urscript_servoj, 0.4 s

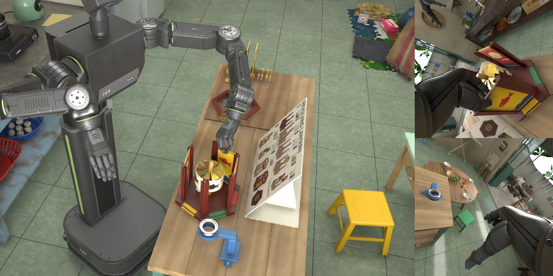R joints 167 77 -146 129 -101 81 -114, 433 -340 1199, 0 0 -100, 94 -34 -1, 81, tips 13 -10 103, 18 89 104, 3 90 105, -11 90 102, -24 88 86. L joints 89 43 -99 92 114 -44 -65, 556 95 1023, 30 -6 -95, 11 99 -3, 6, tips 12 -29 105, 20 -47 106, 5 -47 106, -9 -36 47, -18 -36 43. Torso joints 793. Base. Camera 1157 -877 2102, -43 61 -67, 79 62 6
servoj([2.9070, 1.3407, -2.5501, 2.2469, -1.7583, 1.4184, -1.9911]) # right
rq_move(0) # right
set_thumb([0.013, -0.010, 0.103]) # right
set_index([0.018, 0.089, 0.104]) # right
set_middle([0.003, 0.090, 0.105]) # right
set_ring([-0.011, 0.090, 0.102]) # right
set_little([-0.024, 0.088, 0.086]) # right
servoj([1.5511, 0.7523, -1.7276, 1.6079, 1.9814, -0.7682, -1.1342]) # left
rq_move(237) # left
set_thumb([0.012, -0.029, 0.105]) # left
set_index([0.020, -0.047, 0.106]) # left
set_middle([0.005, -0.047, 0.106]) # left
set_ring([-0.009, -0.036, 0.047]) # left
set_little([-0.018, -0.036, 0.043]) # left
set_torso([0.793])
set_base([0.000, 0.000, 0.0000])

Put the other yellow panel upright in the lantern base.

servoj([2.9100, 1.3381, -2.5472, 2.2457, -1.7528, 1.4210, -1.9919]) # right
servoj([1.7079, 0.9919, -1.8030, 1.8305, 1.9102, -0.7667, -0.8863]) # left
rq_move(197) # left
set_thumb([0.012, -0.024, 0.105]) # left
set_index([0.020, -0.054, 0.106]) # left
set_middle([0.005, -0.054, 0.106]) # left
set_ring([-0.009, -0.034, 0.053]) # left
set_little([-0.018, -0.033, 0.048]) # left
set_torso([0.791])
set_base([0.000, 0.000, -0.0002])
